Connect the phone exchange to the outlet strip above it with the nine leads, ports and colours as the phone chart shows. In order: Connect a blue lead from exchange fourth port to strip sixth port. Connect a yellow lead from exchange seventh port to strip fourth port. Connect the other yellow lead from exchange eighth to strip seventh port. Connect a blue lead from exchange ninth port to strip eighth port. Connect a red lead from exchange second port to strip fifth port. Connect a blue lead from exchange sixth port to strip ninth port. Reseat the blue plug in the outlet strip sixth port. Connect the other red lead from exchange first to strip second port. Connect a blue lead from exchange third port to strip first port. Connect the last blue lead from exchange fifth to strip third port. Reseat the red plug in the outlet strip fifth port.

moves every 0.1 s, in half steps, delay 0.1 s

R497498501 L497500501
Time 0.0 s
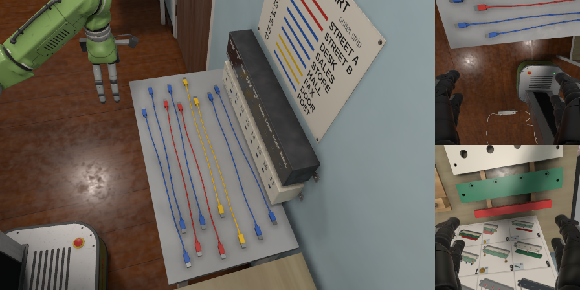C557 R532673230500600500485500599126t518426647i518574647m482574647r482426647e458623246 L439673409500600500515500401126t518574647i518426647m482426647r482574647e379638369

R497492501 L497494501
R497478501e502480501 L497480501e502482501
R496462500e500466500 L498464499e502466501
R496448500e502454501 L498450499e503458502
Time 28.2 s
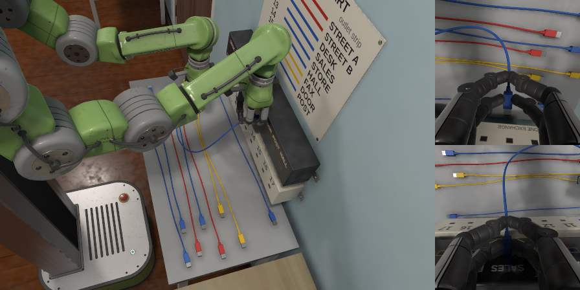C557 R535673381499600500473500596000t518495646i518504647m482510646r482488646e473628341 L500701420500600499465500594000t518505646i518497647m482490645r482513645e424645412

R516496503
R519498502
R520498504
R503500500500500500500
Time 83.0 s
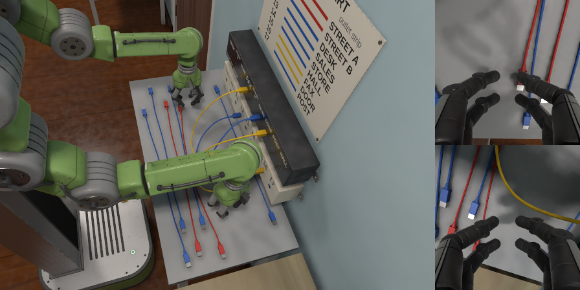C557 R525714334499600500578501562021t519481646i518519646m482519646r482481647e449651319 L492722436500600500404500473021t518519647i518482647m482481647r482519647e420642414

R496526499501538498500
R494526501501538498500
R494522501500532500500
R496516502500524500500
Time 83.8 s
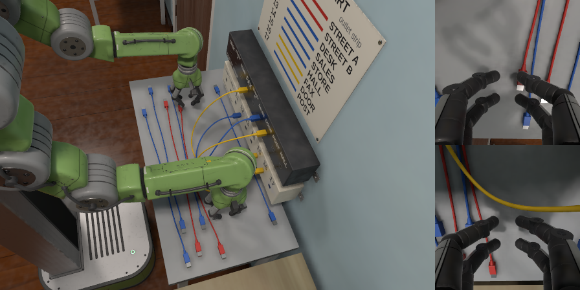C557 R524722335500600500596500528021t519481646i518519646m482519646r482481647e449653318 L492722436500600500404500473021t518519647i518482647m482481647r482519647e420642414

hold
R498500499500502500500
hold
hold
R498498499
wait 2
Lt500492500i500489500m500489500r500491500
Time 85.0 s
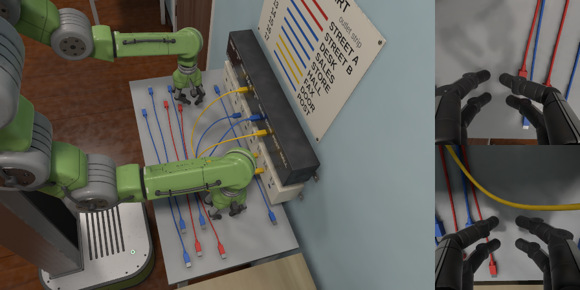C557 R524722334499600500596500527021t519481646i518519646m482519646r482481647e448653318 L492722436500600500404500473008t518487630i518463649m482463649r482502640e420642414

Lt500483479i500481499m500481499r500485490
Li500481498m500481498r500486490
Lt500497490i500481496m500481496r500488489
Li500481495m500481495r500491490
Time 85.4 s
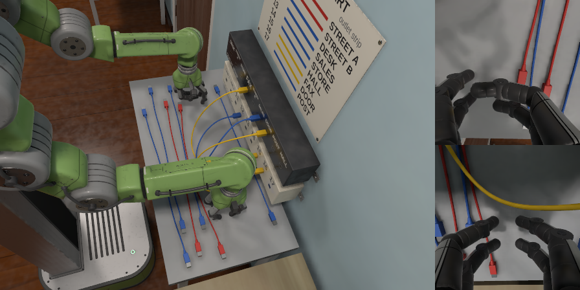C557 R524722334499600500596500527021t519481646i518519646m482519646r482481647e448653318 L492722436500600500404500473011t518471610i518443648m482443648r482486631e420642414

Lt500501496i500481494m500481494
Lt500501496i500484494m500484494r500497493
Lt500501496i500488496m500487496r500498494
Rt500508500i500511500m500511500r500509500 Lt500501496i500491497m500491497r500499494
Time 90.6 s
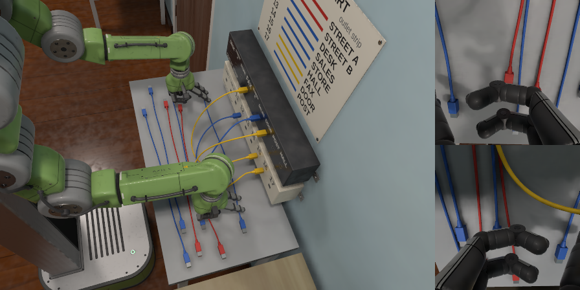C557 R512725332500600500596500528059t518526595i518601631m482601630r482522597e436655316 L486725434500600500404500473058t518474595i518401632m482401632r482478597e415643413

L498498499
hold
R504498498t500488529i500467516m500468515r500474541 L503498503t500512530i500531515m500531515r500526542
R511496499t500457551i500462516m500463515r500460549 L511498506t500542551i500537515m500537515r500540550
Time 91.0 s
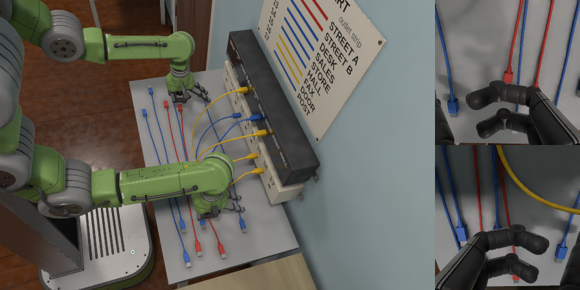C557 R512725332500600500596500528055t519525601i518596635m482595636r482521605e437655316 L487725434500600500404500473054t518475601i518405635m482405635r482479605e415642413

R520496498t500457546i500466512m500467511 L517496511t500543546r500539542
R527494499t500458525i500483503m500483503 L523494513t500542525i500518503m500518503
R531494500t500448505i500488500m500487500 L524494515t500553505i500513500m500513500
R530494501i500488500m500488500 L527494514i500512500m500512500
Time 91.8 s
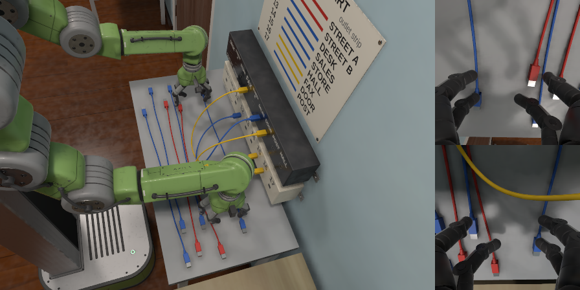C557 R524723332500600500596500528082t519448647i518546647m482545646r482482646e449653318 L497723440500600500404500473081t518552647i518455647m482455646r482518647e426641417

R530494498500502500500t500515500i500488500m500488500e532492505 L526492516t500485500i500512500m500512500
R530492498t500512500i500488500m500488500 L526492516t500488500i500512500m500512500
R531492500t500512500i500488500m500488500 L526492516t500488500i500512500m500512500
R530494501t500512500i500488500m500488500 L526494516t500488500i500512500m500512500
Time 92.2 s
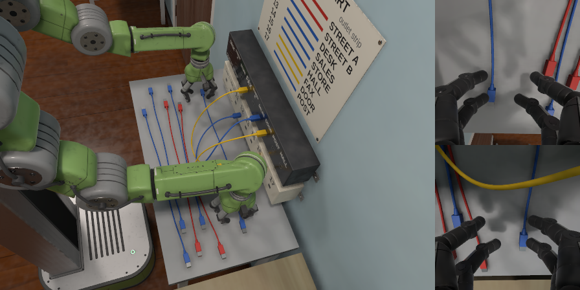C557 R530722332500600500596500527054t519464647i518534647m482533647r482482646e454652319 L502722443500600500404500473054t518537647i518467647m482467647r482518647e431641419

R527494501t500512500i500488500m500488500 L523494513t500488500i500512500m500512500
R521494499t500512500i500490500m500495500 L517494511t500488500i500505500m500505500
R513496500t500506500i500495500m500495500 L509496508500498500500t500494500i500505500m500505500
Rt500501500m500499500r500501500 L503498503i500501500m500501500
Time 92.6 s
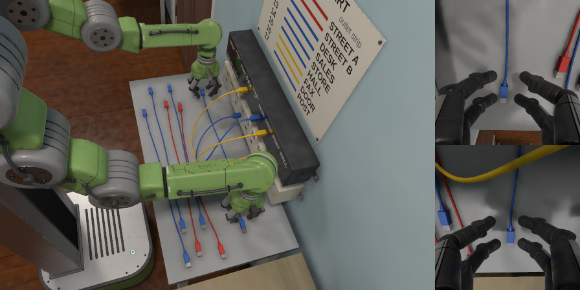C557 R536721332500600500596500527026t519479647i518521647m482522647r482482646e460650319 L507721446500600500404500473028t518522647i518478647m482478647r482518647e436639421

Rt500505498i500492498m500490498r500507498 Lt500495498i500509498m500509498r500493498
Rt500502500i500498500m500498500r500499500 Lt500498500i500502500m500502500r500501500
R498498499t500504499i500495499m500495499r500504499 Lt500496499i500505499m500505499r500495499
Rt500499501i500502501m500502501r500496501 Lt500501501i500498501m500498501r500504501
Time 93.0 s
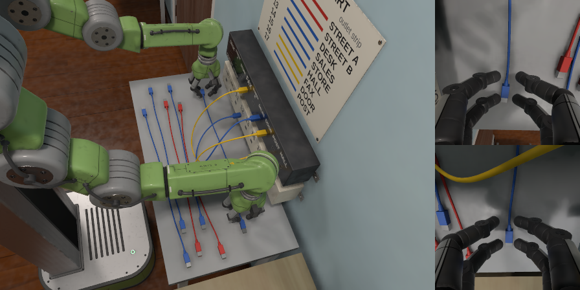C557 R536721332500600500596500527018t519482646i518517646m482517646r482485646e460650320 L507721446500600500404500472019t518518646i518483646m482483646r482516646e437639421

R500500500 L500500500498502499500
R503512500501504498500 L500512503498508499500
R504524498501508498500 L500524503500514500500i500499500m500499500
R503528497500508500500 L500528503
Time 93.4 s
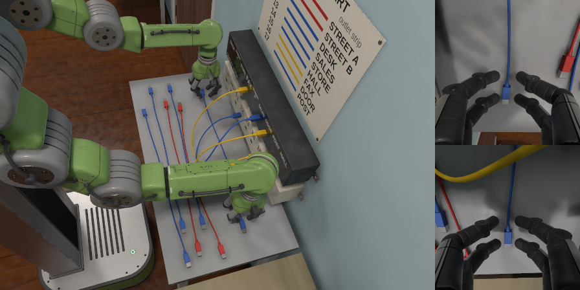C557 R537724332500600500597500524020t519481647i518518647m482518647r482482646e461650320 L508724447500600499403500477021t518519647i518481647m482481647r482518647e438639422

R500526500 L499526502501504498500
R498522499 L497522500
R498514499 L496516499
R498506499
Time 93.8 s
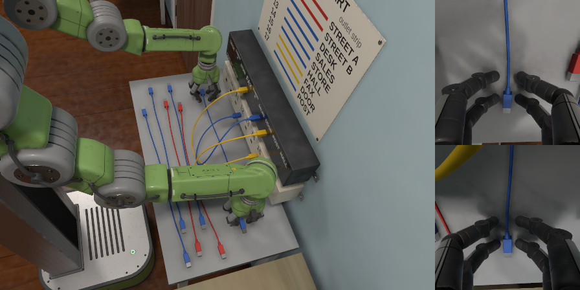C557 R537728332500600500597500522021t519481647i518518647m482518647r482482646e462650320 L508729447500600500402500479021t518519647i518481646m482481646r482519647e439640422

R497502500 L498500499
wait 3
Ri500501500
Rt500505500i500495500m500495500r500504500 Lt500494500i500505500m500505500r500495500
hold
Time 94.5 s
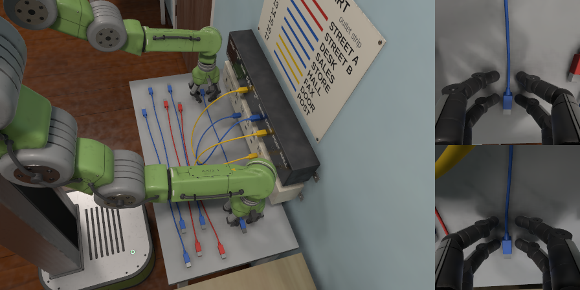C557 R537728332500600500597500522021t519481647i518518647m482518647r482482646e462650320 L508729447500600500402500479021t518519647i518481646m482481646r482519647e439640422

Rt500506500i500495500m500495500r500504500 Lt500494500r500495500
Rt500505500i500495500m500495500r500504500 Lt500494500i500505500m500505500r500495500
Rt500505500i500495500m500495500r500504500 Lt500495500i500505500m500505500r500495500
Rt500505500i500495500m500499500r500500501 Lt500494500i500505500m500501500r500499500
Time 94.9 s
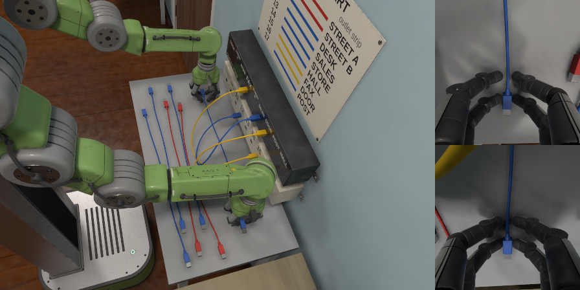C557 R537728332500600500597500522009t519487647i518513647m482514647r482485647e462650320 L508728447500600500402500479009t518512647i518486646m482486647r482514647e439640422

Rt500505500i500495500r500499500 Lt500494500i500505500m500499500
Rt500505500i500495500 Lt500494500i500505500r500500499
Rt500506500i500494500 Lt500494500i500506500
Rt500507499i500493499 Lt500494499i500507499
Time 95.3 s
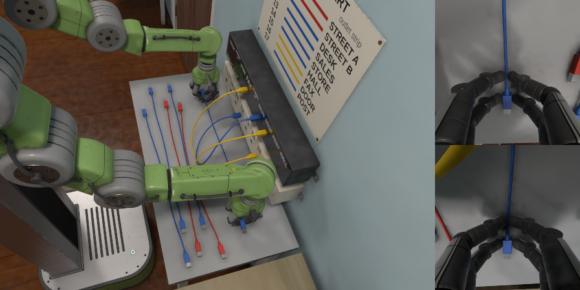C557 R537728332500600500597500522001t519492647i518509647m482514647r482485647e462650320 L508728447500600500402500479000t518506648i518490647m482485647r482514647e439640422

Rt500507499i500492499r500501500 Li500508499
Rt500510495i500486494m500489496r500512496 Lt500484492i500521490m500519492r500482493
Rt500523487i500469482m500471485r500529486 Lt500472483i500536476m500535480r500466481
Rt500534477i500456466m500458471r500542472 Lt500464474i500547462m500545468r500456469
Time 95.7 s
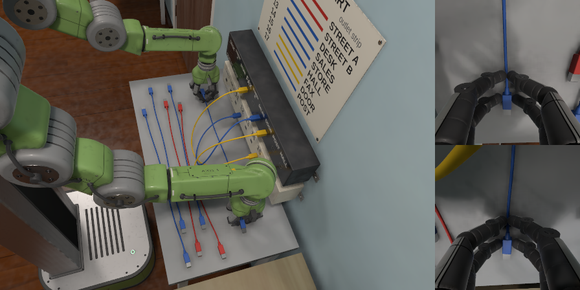C557 R537728332500600500597500522000t518493649i518508649m482513647r482485647e463650320 L508728447501600500402500479000t518506649i518491649m482486647r482513646e439640422

Rt500535475i500454462m500456467r500544468
Ri500456464m500456468r500543469 Li500543465
Rt500531477
hold
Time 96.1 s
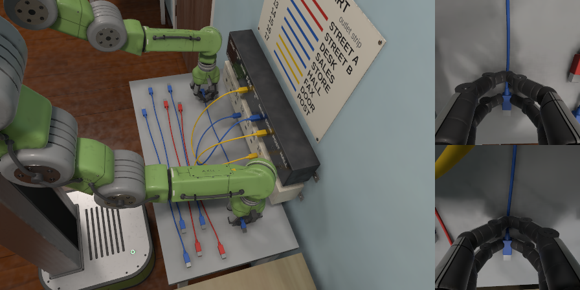C557 R537728332500600500597500522000t519498646i518506647m482511646r482488646e462650320 L508729447500600500402500479000t518502647i518494647m482488646r482511646e439640422

hold
Lr500459470
R497494500 L498492499
R497478500 L498478499
R496458499500496500500 L495458491500504500500
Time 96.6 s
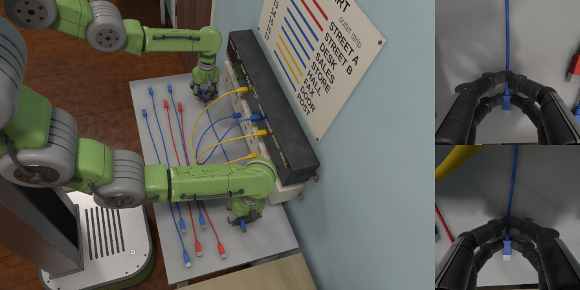C557 R537727332500600500597500522000t519498646i518506647m482511646r482488646e462650320 L508727447500600500402500479000t518503647i518494647m482488646r482511645e438640422

R490442497500490500500 L483440473500512500500
R479444491500482500500 L468436454500520500500
R473460486500472500500 L456446433500530500500
R471480482500466500500 L449456423499536502500
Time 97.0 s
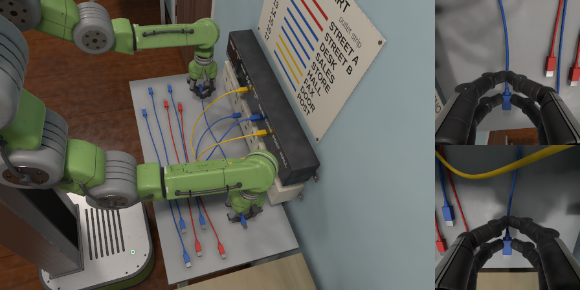C557 R535717331501600500595499532000t519498646i518506647m482511646r482488646e458650319 L504716440501600500401501489000t518503647i518494647m482488646r482511645e432639419

R472492480500464500500 L453460418499538502500
R476496478499464502500 L459458418499540502500
R480496476499466502500 L464452417499540502500
R485492477500466500500 L473444416499540502500
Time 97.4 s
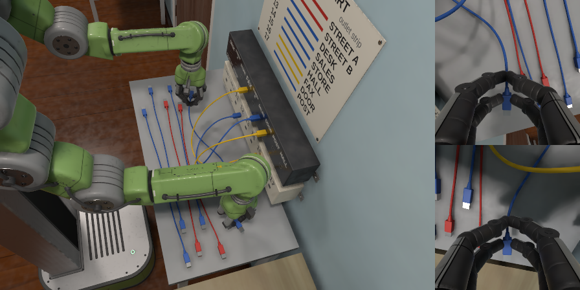C557 R529715326500600500582500558000t519498646i518506647m482511646r482488646e452651317 L494706421501600500402501521000t518503647i518494647m482488646r482511645e416638411

R489490476500464500500 L482438414499540502500
R492488475500464500500 L494438412499538502500
R496486476500466500500 L507440413499538502500
R499484476499468502500 L518444411499536502500e535484485
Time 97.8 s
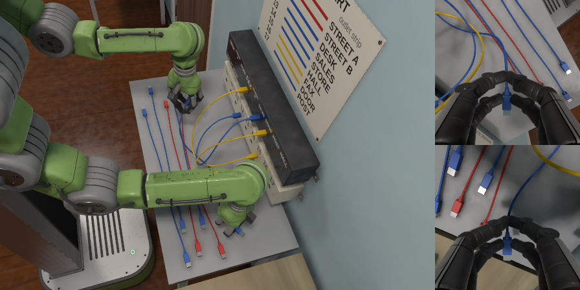C557 R527713321500600501566499575000t519498646i518506647m482511646r482488646e450651316 L492694405501600501410501544000t518503647i518494647m482488646r482511645e414635409

R502484476499468502500 L529448410497536503500e549486481
R503482477500466500500 L537452409499538502500
R502482478500466500500 L543456412499538502500
R500482477500466500500 L546458414499536502500
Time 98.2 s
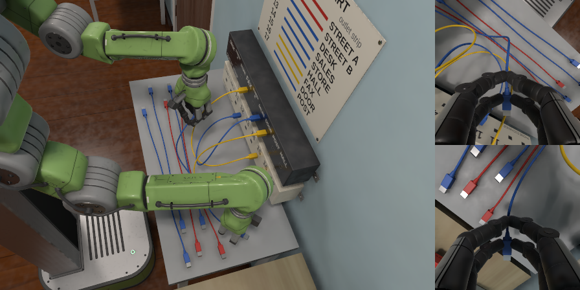C557 R528709316500600501543499590000t519498646i518506647m482511646r482488646e451649315 L500683384500600500427499569000t518502647i518494647m482488646r482511645e426630404

R503482477500466500500 L551460418498536499500
R505480475498466499500 L554464418498536499500
R505480478497466500500 L557468423498536499500
R505482478499464502500 L564474428498534499500
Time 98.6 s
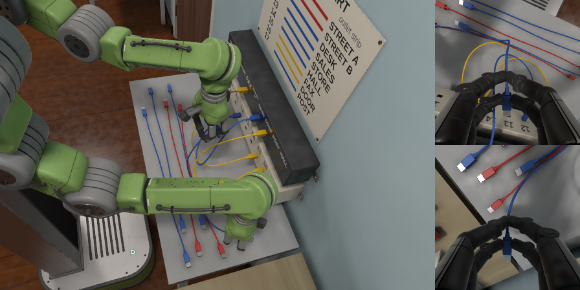C557 R529706311500600500522500597000t519498646i518506647m482511646r482488646e452648314 L510676369499600501445499584000t518502647i518494647m482488646r482511645e437626397

R506482479500464500500 L567480436498532499500m500543469
R506482479500466500500 L571488447498530499500
R506482479500466500500 L576494461497526497500
R507484482500470500500 L571496475497520497500
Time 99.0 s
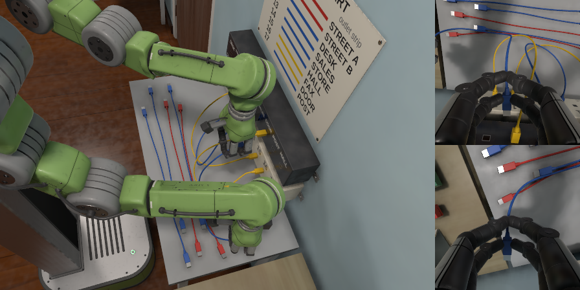C557 R531703306500600500497500600000t519498646i518506647m482511646r482488646e454646313 L525673356498600501466499594000t518502647i518494647m482488646r482511645e453618388

R506488489500476500500 L556496491498512496500
R502490494500484500500 L536498501
hold
hold
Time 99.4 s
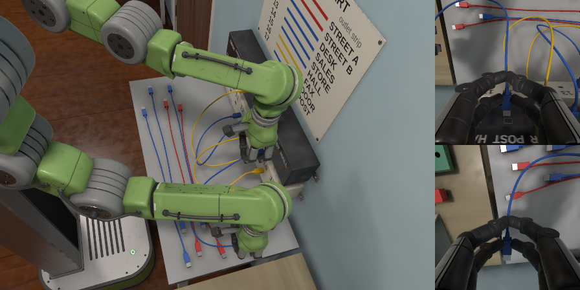C557 R533701304499600501481499598000t519498646i518506647m482511646r482488646e456645312 L536673353499600500473500596000t518502647i518494647m482488646r482511645e465611384

L496500505
hold
L499498502500500500500
hold
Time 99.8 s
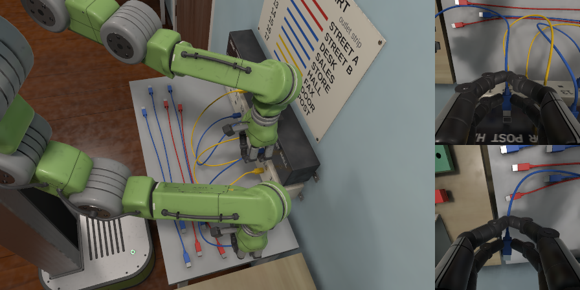C557 R532701304499600500481499598000t519498646i518506647m482511646r482488646e456645312 L536673354500600500473500596000t518502647i518494647m482488646r482511645e465612384

L500500503
L503502505
L508502506
L509500505
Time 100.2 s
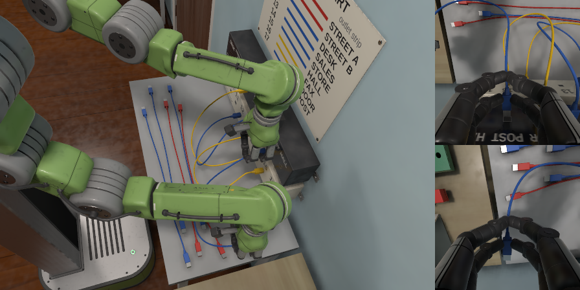C557 R532701304499600500481499598000t519498646i518506647m482511646r482488646e456645312 L537674354499600500473500596000t518502647i518494647m482488646r482511645e465611384

L509498505
L506498505
L505496504
L505494504
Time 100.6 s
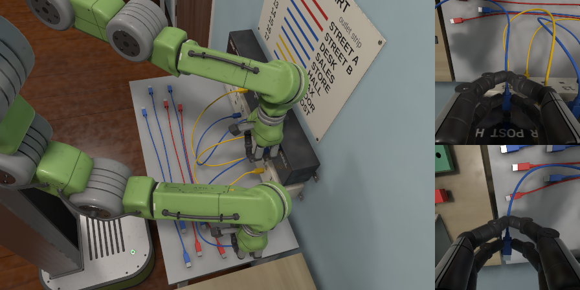C557 R532701304499600500481499598000t519498646i518506647m482511646r482488646e456645312 L539674355499600500473500596000t518502647i518494647m482488646r482511645e467610384

L506492505
L511494506
L513496506
L513496506
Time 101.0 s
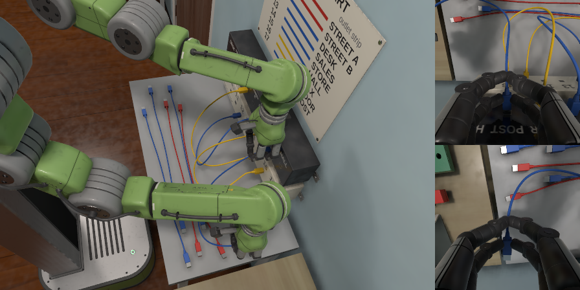C557 R532701304499600500481499598000t519498646i518506647m482511646r482488646e456645312 L541673355499600500473500596000t518502647i518494647m482488646r482511646e469608384

L513496506
L513496506
L515496507
L515496507
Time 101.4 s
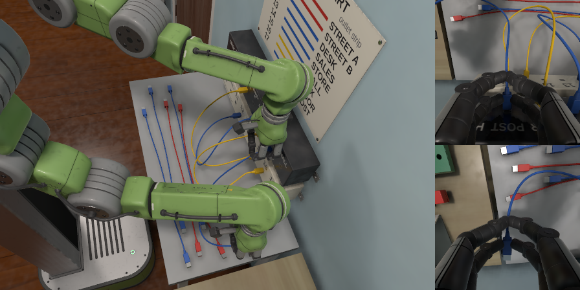C557 R532700304500600500481499598000t519498646i518506647m482511646r482488646e456645312 L541673355499600500473500596000t518502647i518494647m482488646r482511646e471607383

L518496507
hold
L513496506
L500500503500500500500
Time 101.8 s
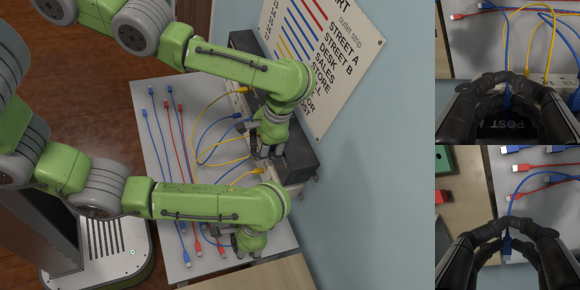C557 R532700304500600500481499598000t519498646i518506647m482511646r482488646e456645312 L542673356499600500473500596000t518502647i518494647m482488646r482511646e472606383

hold
L502500501
hold
L502498501500500497500
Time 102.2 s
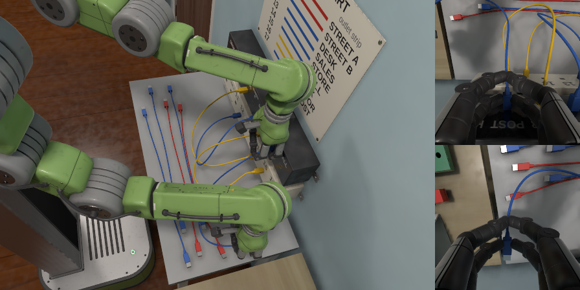C557 R532701304499600500481499598000t519498646i518506647m482511646r482488646e456645312 L542673356498600500473500596000t518502647i518494647m482488646r482511646e471606383

hold
hold
L499496502
L497496500
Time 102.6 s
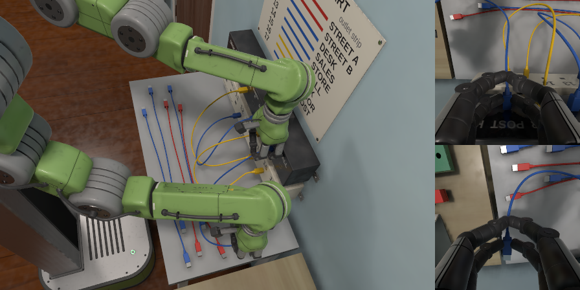C557 R532701304499600500481499598000t519498646i518506647m482511646r482488646e456645312 L542673356499600500473500596000t518502647i518494647m482488646r482511646e471607384

L493498499
L491498498
hold
hold
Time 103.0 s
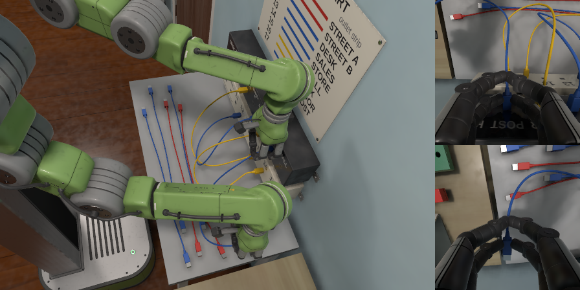C557 R533701304499600500481499598000t519498646i518506647m482511646r482488646e456645312 L542673355499600500473500596000t518502647i518494647m482488646r482511646e470608384

L493496499t501469478i500542467m500541471r500460472
L493494499t501482487i500529481m500530483r500471484
L493494499t500503496i500504495m500508496r500493496
L493492499t500515500i500489500m500494501r500506501
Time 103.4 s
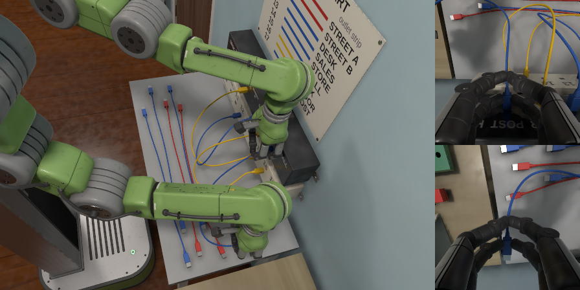C557 R532701304499600500481499598000t519498646i518506647m482511646r482488646e456645312 L542673355499600500473500596000t518505646i518494646m482488646r482512646e470607384

L487484497t500516501i500487501m500493501r500507501
L477476497t500511501m500492500r500507500
L458472497500498500500t500504500m500496500r500505500
R498498506 L438472501500494500500m500499500r500501500
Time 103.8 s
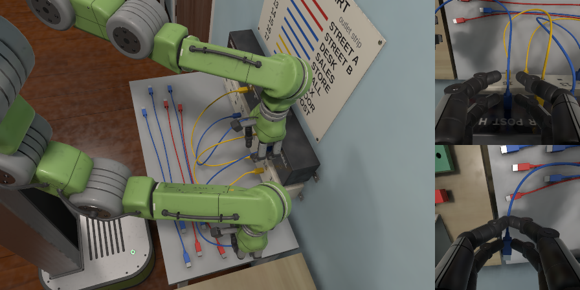C557 R532701304499600500481499598000t519498646i518506647m482511646r482488646e456645312 L539669354500600500473500596020t518519646i518483647m482481647r482519646e468608384

R503500528500498500500 L426484522500484500500
R508502553500496500500 L419502545502474501500
R509502577498494499500 L426516563500468503500
R508504592498494499500 L435526568500464503500
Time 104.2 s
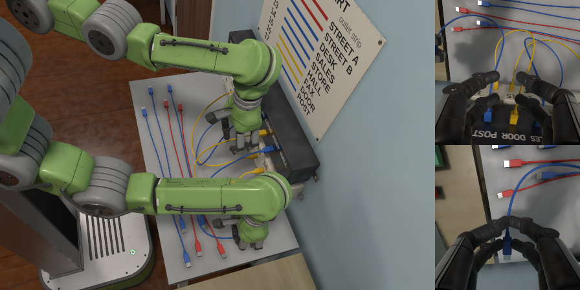C557 R534701311499600500479500598000t519498646i518506647m482511646r482488646e457645313 L524667360501600500460500592021t518519646i518482647m482481647r482519647e454614388

R500506598501494498500 L443532567500462503500
R494506596501494498500 L447536562502464501500
R501504588501494498500 L451542561502464501500
R514502578501494498500e511496514 L456546557502464501500e453534529
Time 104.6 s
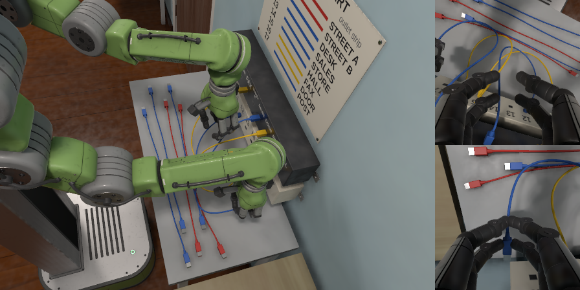C557 R534703331500600499475501597000t519498646i518506647m482511646r482488646e458645319 L512674373501600500438501578021t518519646i518482647m482481647r482519647e441621397

R526500554 L467542550502470501500
R527500527 L478532536500478500500
R518498509 L489516520500488500500
L495506506
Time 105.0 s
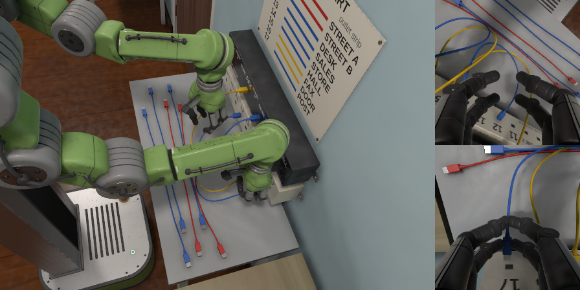C557 R539703341500600500473500596000t519498646i518506647m482511646r482488646e463644323 L506682383501600500423501564021t518519646i518482647m482481647r482519647e432627402

R498498499
hold
hold
hold
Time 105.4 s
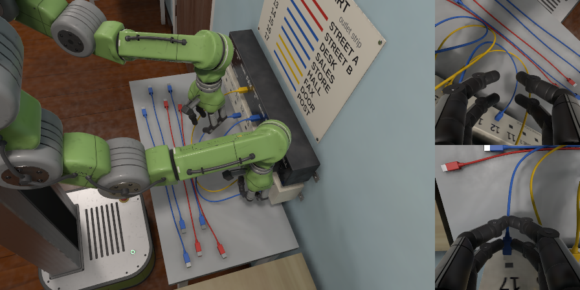C557 R539703341500600500473500596000t519498646i518506647m482511646r482488646e464644323 L506682383500600500423500564021t518519646i518482647m482481647r482519647e431627402

hold
hold
R500498503
R503498505
R505500507
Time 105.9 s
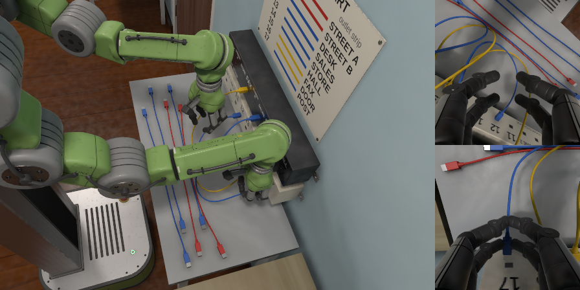C557 R540703342500600500473500596000t519498646i518506647m482511646r482488646e465643323 L506682383500600500423500564021t518519646i518482647m482481647r482519647e432627402

R508500506
R509498505
R509498505
R507498503
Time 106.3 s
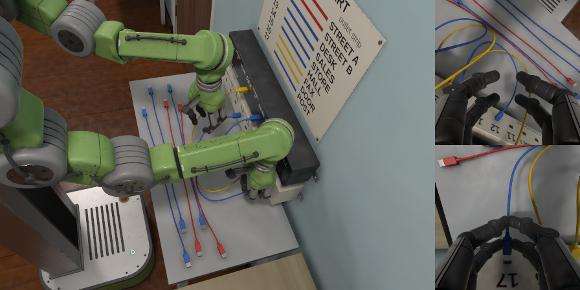C557 R542703343500600500473500596000t519498646i518506647m482511646r482488646e467643324 L506682383500600500423500564021t518519646i518482647m482481647r482519647e432627402

R506496502
R505494504
R507494503
R510494503
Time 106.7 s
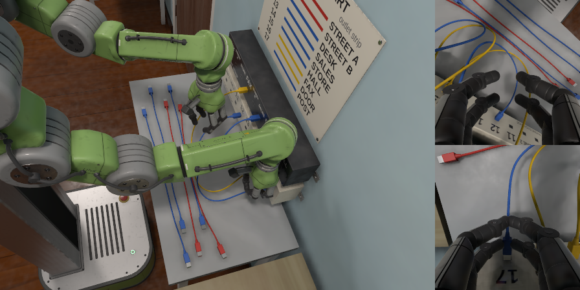C557 R543703343500600500473500596000t519498646i518506647m482511646r482488646e468642324 L506682383500600500423500564021t518519646i518482647m482481647r482519647e432627402

R515494504
R513496506
R512496504 L499500502
R513496503
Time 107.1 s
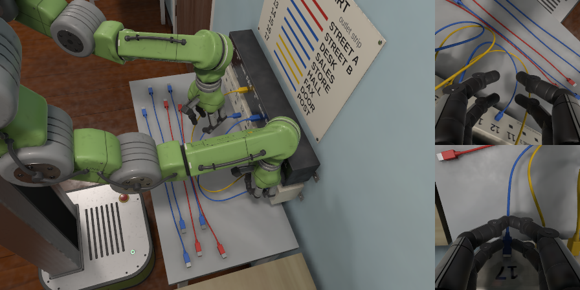C557 R544703343499600500473500596000t519498646i518506647m482511646r482488646e470641325 L506682383500600500423500564021t518519646i518482647m482481647r482519647e432627402

R515496504
R516496505
R516496505
R519496505
